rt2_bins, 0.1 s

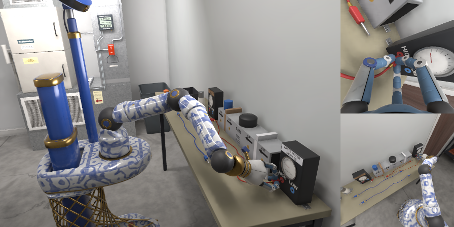R 639 -398 54, 85 12 -51, 38 -82 44, 5, tips 0 -13 146, 3 1 140, -13 7 145. Base. Camera 166 -1058 610, 15 92 -36, 98 -18 -5

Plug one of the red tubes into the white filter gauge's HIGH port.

0 132 128 128 128 128 128 221 128 129 127 127 128 127 129 127 127 128 128 128
